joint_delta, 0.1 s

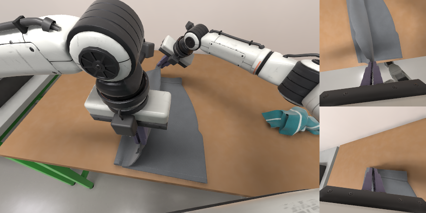R joints 73 26 -77 65 68 -48 66, 723 -107 902, 57 33 -75, -26 -80 -55, 6. L joints 92 16 -80 121 92 -98 87, 315 10 990, 8 -3 -100, -31 -95 0, 5. Torso joints 362. Base. Head -9 52. Camera 144 -11 1325, 61 -9 -78, -15 -99 0

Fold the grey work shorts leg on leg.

R480527514508528516462499 L482442482463484518520495 B500500500
